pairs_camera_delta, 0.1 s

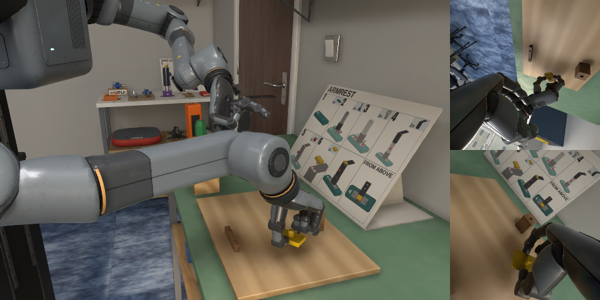R 128 171 615, 1 95 31, 80 -19 57, 14, tips 17 25 108, 26 66 109, 6 45 64, -13 42 57. L 63 -49 656, 75 33 -57, 51 -84 19, 38, tips 17 -19 124, 26 -74 125, 6 -74 125, -13 -40 67. Camera 400, -1 -95 -32

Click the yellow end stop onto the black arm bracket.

R: position x=+0 y=+0 z=+0 grip=-14 thumb thumb_x=+1 thumb_y=+8 thumb_z=-3 index index_x=-1 index_y=-10 index_z=-5 middle middle_x=+0 middle_y=+0 middle_z=+0 ring ring_x=+0 ring_y=-1 ring_z=+1 | L: position x=-35 y=+4 z=-13 rotation rx=+6.5 ry=+4.6 rz=-4.3 grip=-1 thumb thumb_x=+0 thumb_y=+0 thumb_z=+0 index index_x=+0 index_y=+0 index_z=+0 ring ring_x=+0 ring_y=+0 ring_z=-1
